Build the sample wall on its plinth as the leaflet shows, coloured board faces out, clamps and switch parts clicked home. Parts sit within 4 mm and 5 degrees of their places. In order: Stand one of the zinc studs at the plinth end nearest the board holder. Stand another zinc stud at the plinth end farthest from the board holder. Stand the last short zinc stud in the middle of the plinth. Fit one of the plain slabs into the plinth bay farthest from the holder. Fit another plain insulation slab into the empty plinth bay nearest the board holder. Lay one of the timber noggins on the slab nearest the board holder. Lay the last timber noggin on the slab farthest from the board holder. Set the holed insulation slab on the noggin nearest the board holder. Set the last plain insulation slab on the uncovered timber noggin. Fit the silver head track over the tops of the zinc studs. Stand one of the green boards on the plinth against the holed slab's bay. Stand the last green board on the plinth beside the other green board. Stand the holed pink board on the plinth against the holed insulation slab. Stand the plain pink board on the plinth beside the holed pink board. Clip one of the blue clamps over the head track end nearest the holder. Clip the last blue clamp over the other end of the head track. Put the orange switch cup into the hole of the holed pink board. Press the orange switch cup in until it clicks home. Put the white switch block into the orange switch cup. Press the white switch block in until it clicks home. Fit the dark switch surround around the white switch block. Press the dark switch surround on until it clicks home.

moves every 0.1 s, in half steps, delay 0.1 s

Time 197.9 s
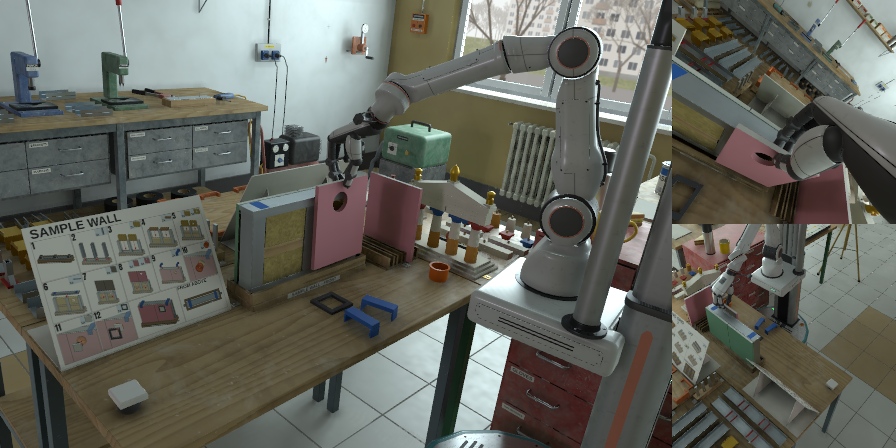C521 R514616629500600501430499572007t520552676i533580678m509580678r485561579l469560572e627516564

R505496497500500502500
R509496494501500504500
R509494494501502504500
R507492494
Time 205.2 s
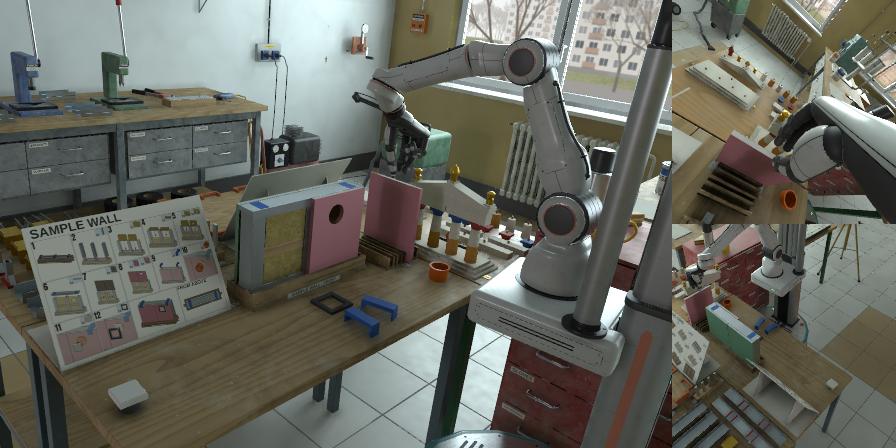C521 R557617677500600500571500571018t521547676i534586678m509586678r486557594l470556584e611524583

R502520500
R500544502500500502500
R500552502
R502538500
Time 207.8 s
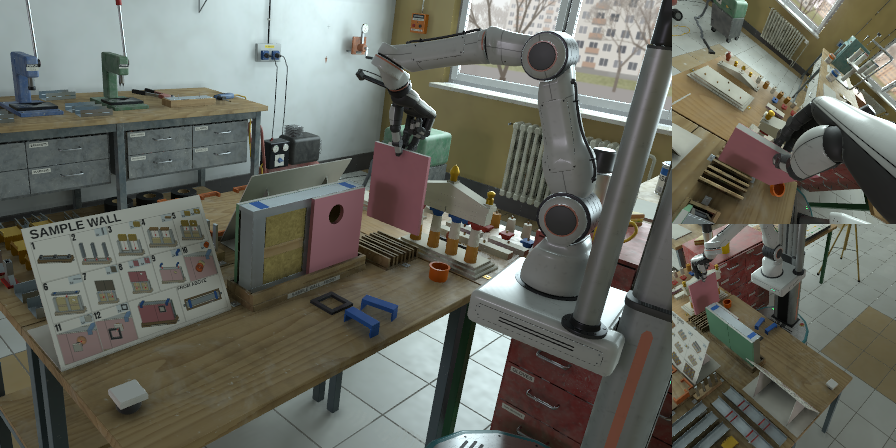C521 R557599663499600500571500571007t521552676i534580678m510580677r486558581l469559573e619519573

R501492391498494498500
R501496391498488500500
R503500391498482500500
R503502391496474499500
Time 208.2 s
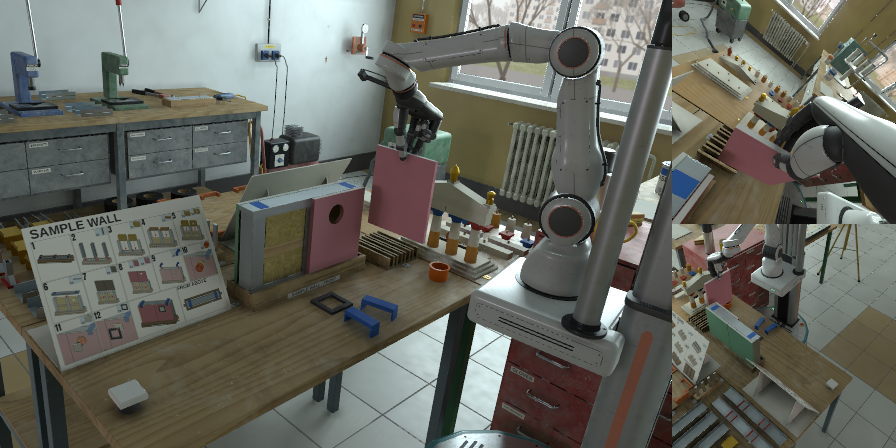C521 R557597639499600501567500574007t521552676i534580678m510581678r486560580l469560572e630515563

R503506391496468499500
R503508391498466500500
R502510393498466500500
R499512392496464499500
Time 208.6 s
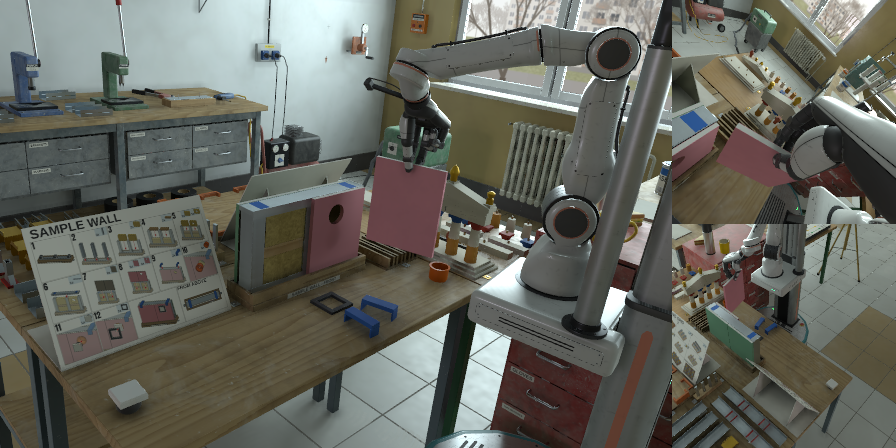C521 R558598616499600501549499587007t521552676i534580678m510581678r486560580l469560572e644514555

R496514395496466499500
R491514391496466501500
R486512397496466501500
R478514396496464501500
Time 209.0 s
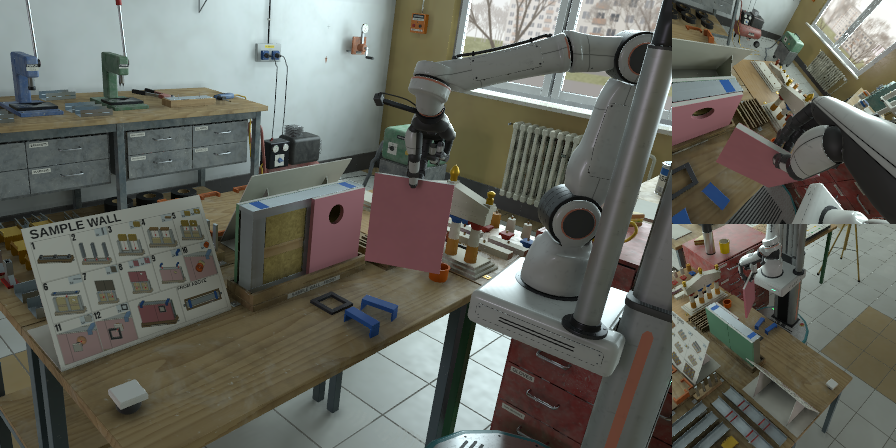C521 R557602592500600501525499597007t521552676i534580678m510581678r486560580l469560572e655515556

R465514403496464501500
R452514408496466499500
R433514424496466499500
R413514449496464501500
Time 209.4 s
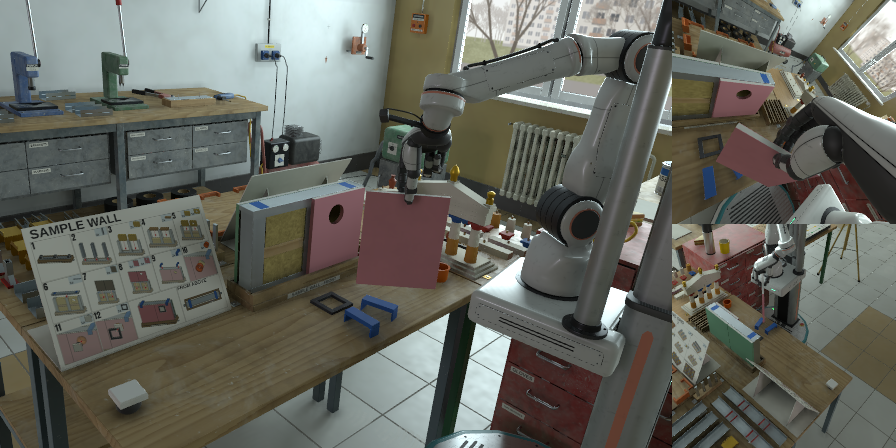C521 R550605570500600501499499600007t521552676i534580678m510581678r486560580l469560572e653515558

R401512476496464501500
R396508504497464503500
R397504526498464502500
R402502539499466504500
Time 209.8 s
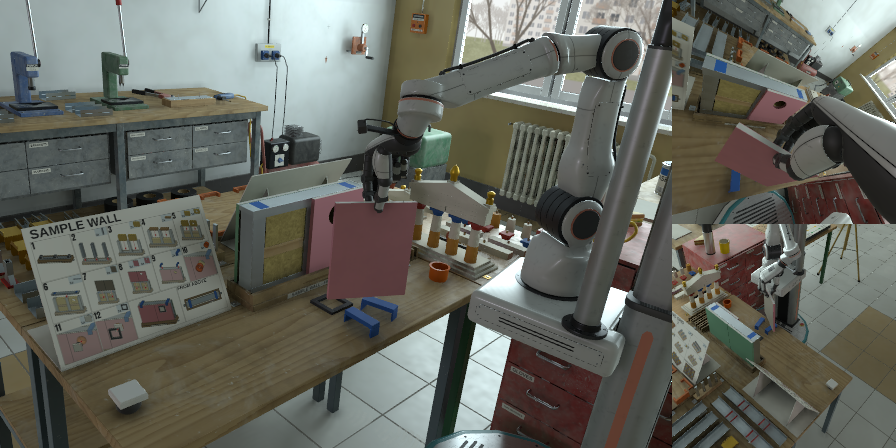C521 R529608564502600500472500596007t521552676i534580678m510581678r486560580l469560572e639514555

R404500547499466504500
R405500551499466504500
R403500553499466504500
R405500553499466506500
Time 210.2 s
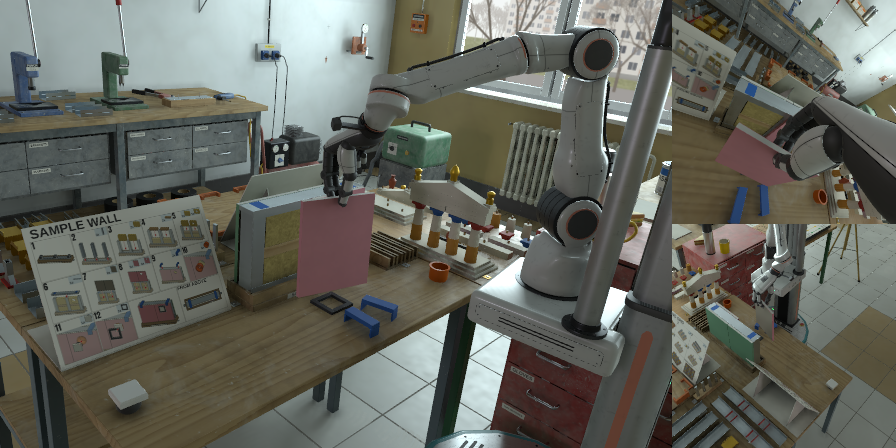C521 R508610572502600499449502586007t521552676i534580678m510581678r486560580l469560572e627516555

R407498553501472506500
R408498550501480506500
R419502544501486504500
R437504538501492504500
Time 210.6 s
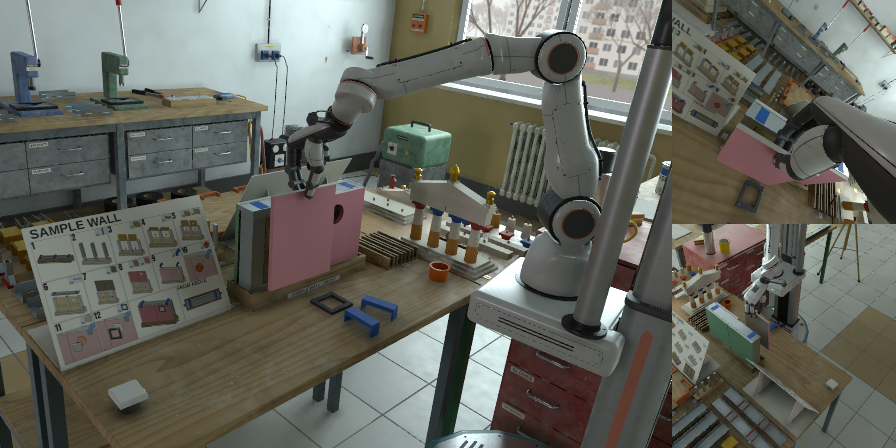C521 R487610583502600499432502573007t521552676i534580678m510581678r486560580l469560572e613519558

R460504525
R484500512
hold
hold
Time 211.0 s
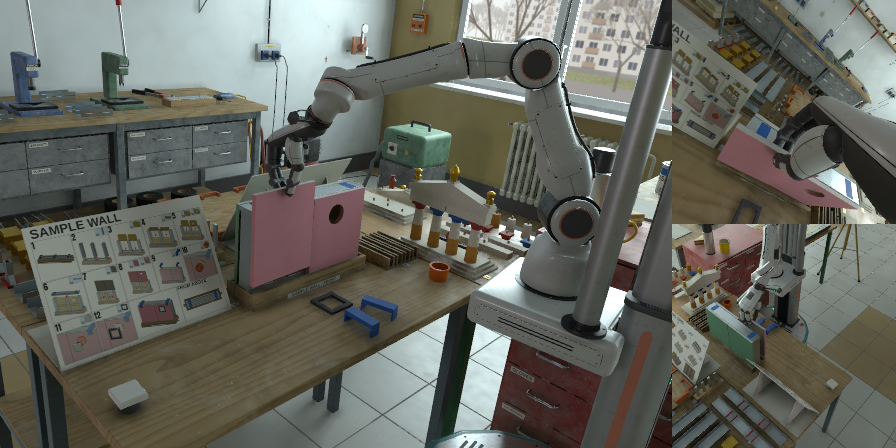C521 R477612588501600500429501571007t521552676i534580678m510581678r486560580l469560572e604523560

hold
hold
hold
hold
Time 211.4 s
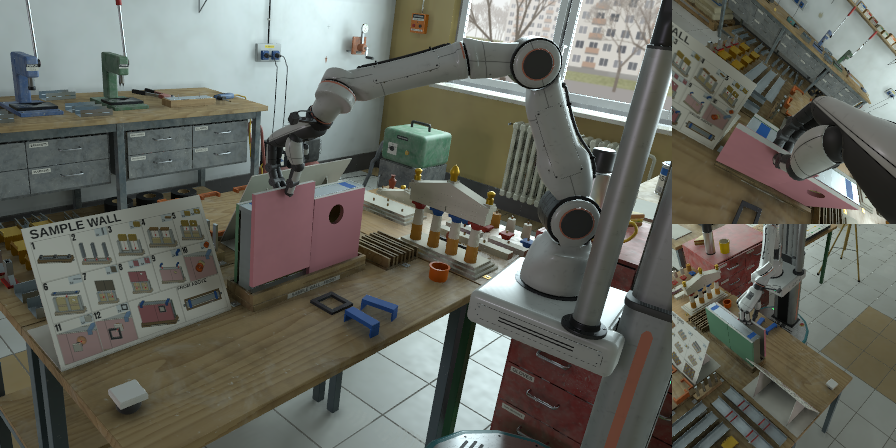C521 R477612588500600500429500571007t521552676i534580678m510581678r486560580l469560572e604523560

hold
hold
R502494502
hold
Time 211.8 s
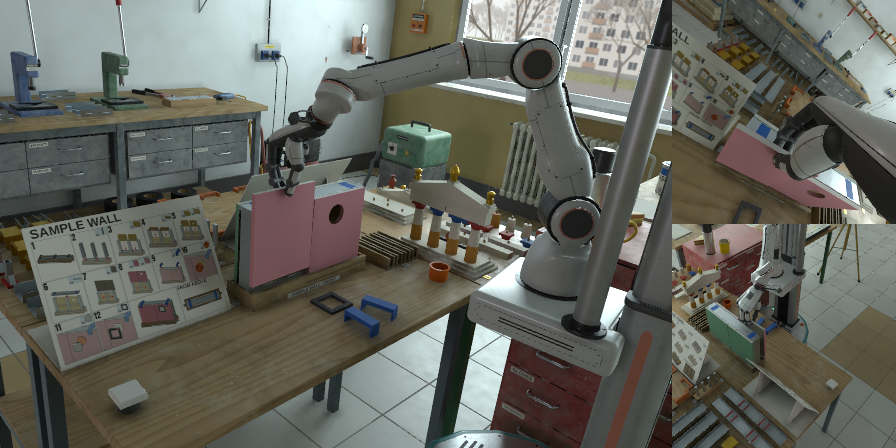C521 R477612588500600500429500571007t521552676i534580678m510581678r486560580l469560572e604523560

R504494501t504522492r499501499
hold
hold
R503502505500502502500
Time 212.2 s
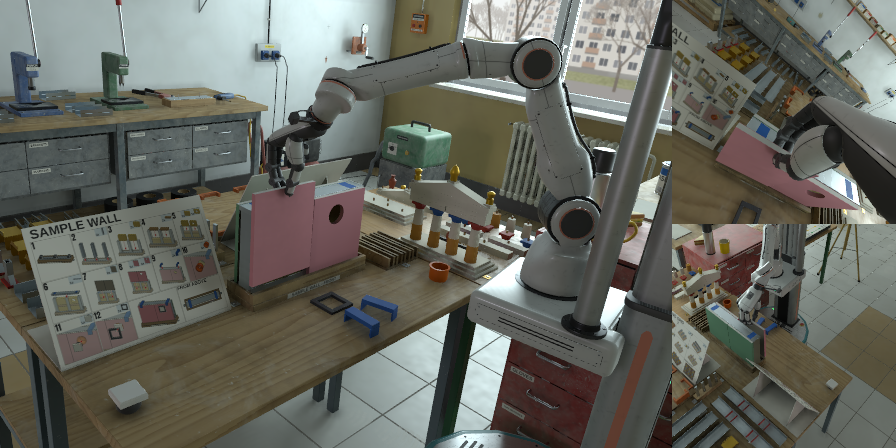C521 R477612589500600500429500571007t522552676i534580678m510581678r485560579l469560572e605523560

R504508509503504503500
R504514509502504502500
R503514503
R505508503
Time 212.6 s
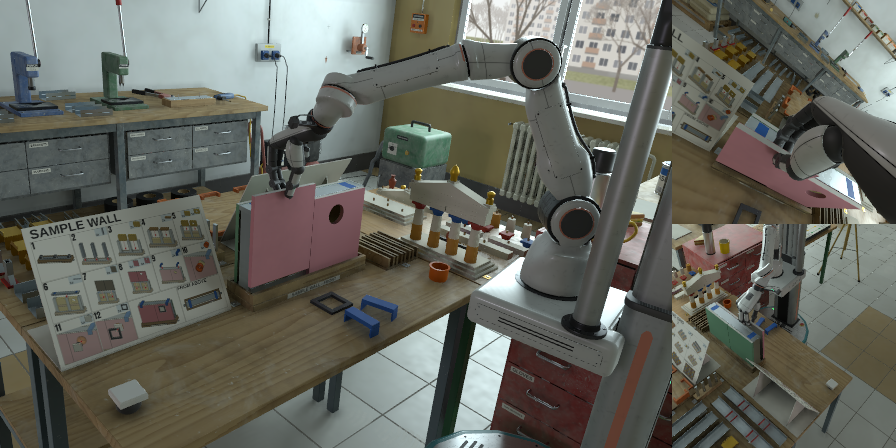C521 R477614590499600501431499572007t522552676i534580678m510581678r485561579l469560572e604523560

R507498505
R509492506
R509494506
R508496507
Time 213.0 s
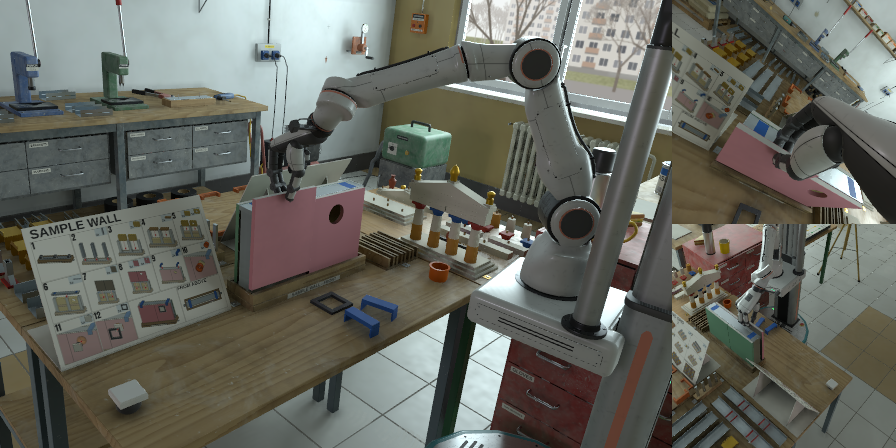C521 R478616591499600501431499572007t522552676i534580678m510581678r485561579l469560572e604523560

R507496505
R507494505
R507494505
hold
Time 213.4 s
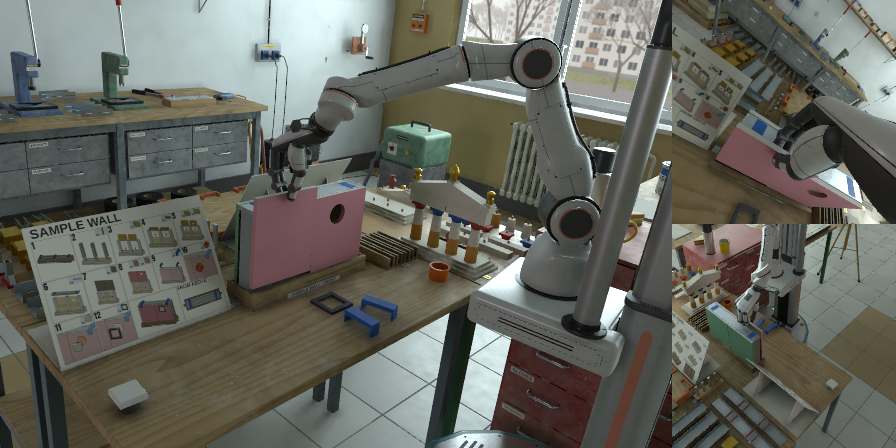C521 R478616592499600501431499572007t522552676i534580678m510581678r485561579l469560572e605522560

R505496503
hold
hold
hold
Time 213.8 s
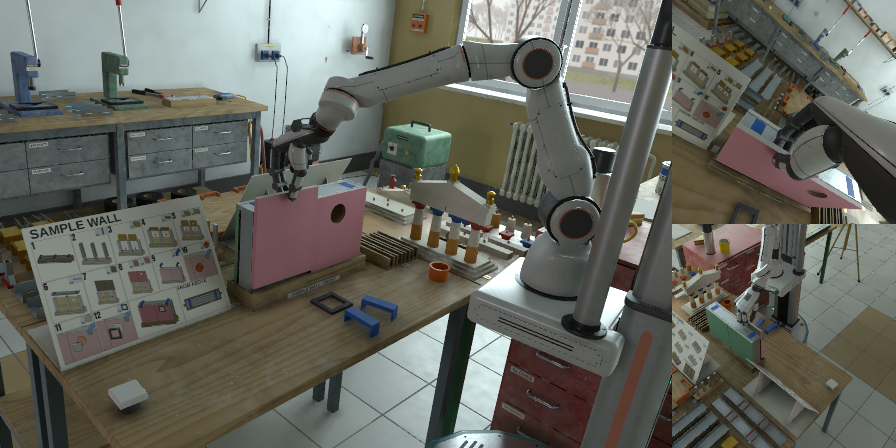C521 R479616593499600501431499572007t522552676i534580678m510581678r485561579l469560572e605522560

hold
hold
R507498496502500500500
R509502492
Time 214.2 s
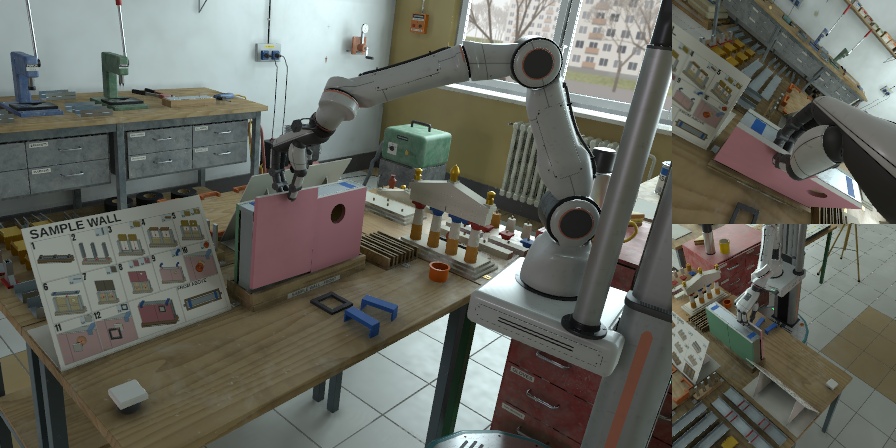C521 R479616593499600501431499572007t522552676i534580678m510581678r485561579l469560572e605522560

R507502494502500502500
R502498500
R497498505
R492500510
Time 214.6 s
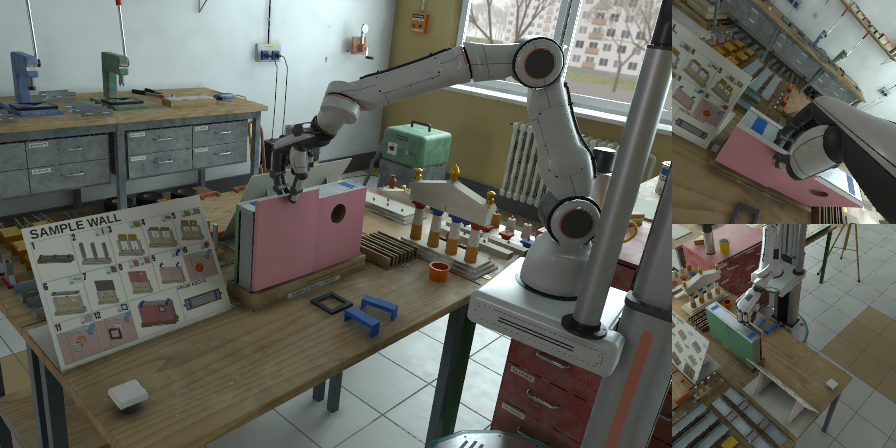C521 R479618592499600502431497572007t522552676i534580678m510581678r485561579l469560572e605522560

R496500509
R500500502
R505500497
R505502497500500500500
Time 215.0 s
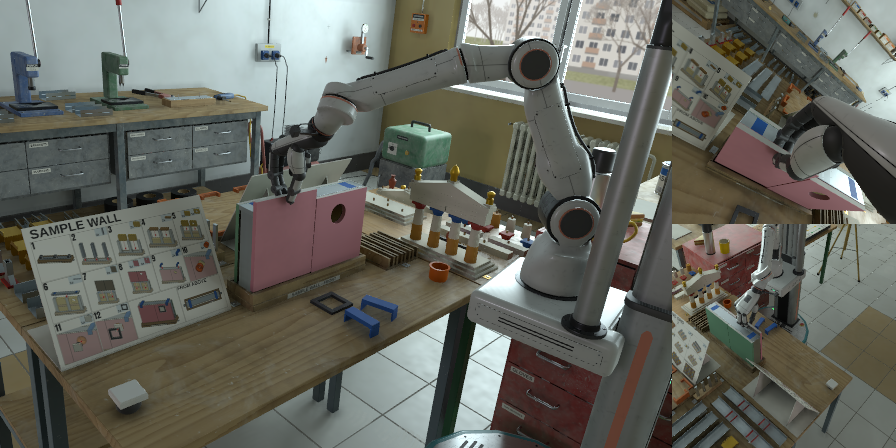C521 R478619593499600502431498572007t522552676i534580678m510581678r485561579l469560572e604523560

hold
hold
R504496501
hold
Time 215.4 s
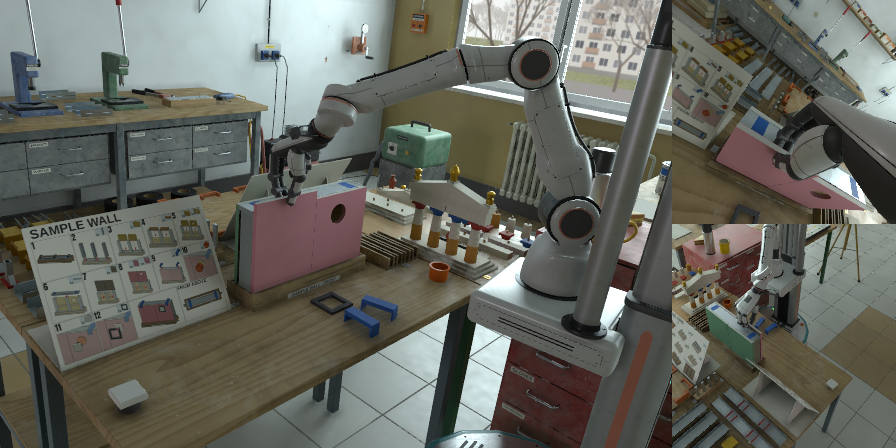C521 R478620593499600502431498572007t522552676i534580678m510580678r485561579l469560572e604523560

hold
hold
hold
hold
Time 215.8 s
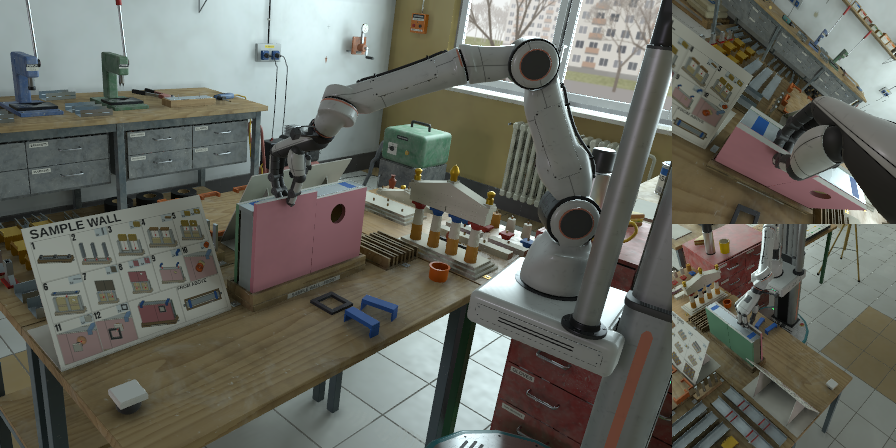C521 R478620593499600502431498572007t522552676i534580678m510581678r485561579l469560572e604523560

R504496501t502511496i498494498m499494497
Rt499500500i500499500m500499500
Rt500501500i501500500m500501500
Rt500501500i500499500m501500500
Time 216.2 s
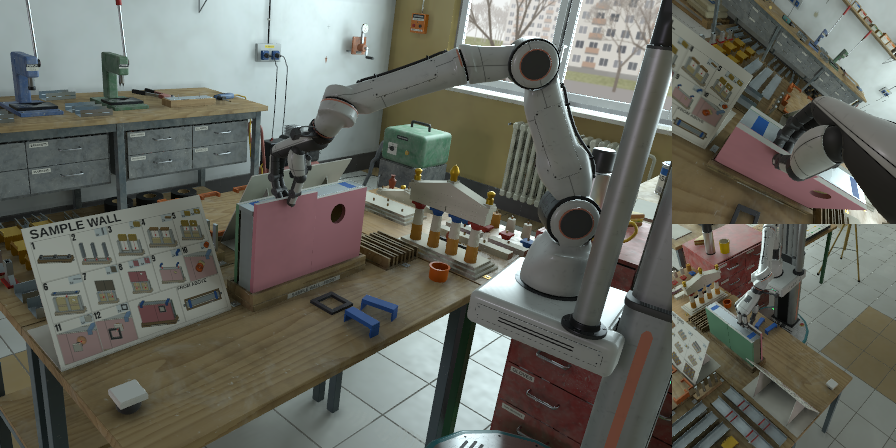C521 R478620593499600502431498572009t522550677i534580678m510581678r485561579l469560572e604523560

R502496500i499500500m500500499r500500501l500500501
Ri499501500m499500500r501496504l500500504
Rr500497509l501497507
Ri500501500r500498507l502495506
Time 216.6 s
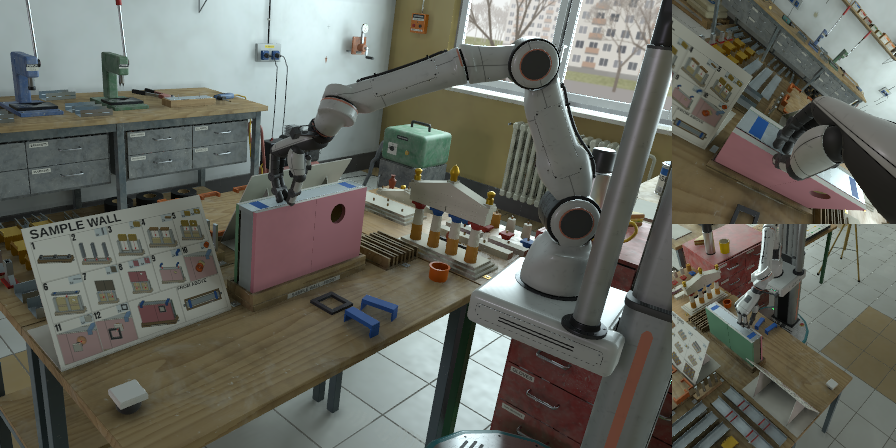C521 R478619593499600502431498572007t522552676i534580678m509581678r486558582l468559575e604523560

Rr500500504l501497506
Rr500500503l501498504
R504488499r500500503l500501504
R503466497r500500503l501500503
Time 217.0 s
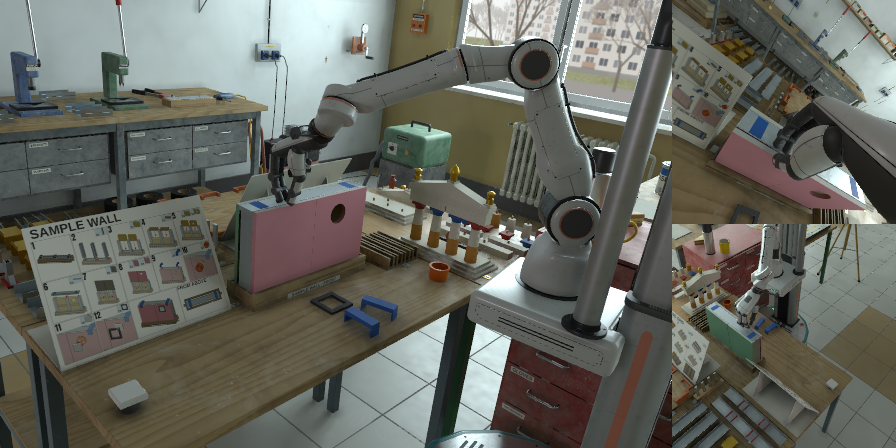C521 R478619593499600502431498572008t522552676i534581678m509581678r486557589l469555582e604523560

R503462497r500500503
R504478499r500500503
hold
hold
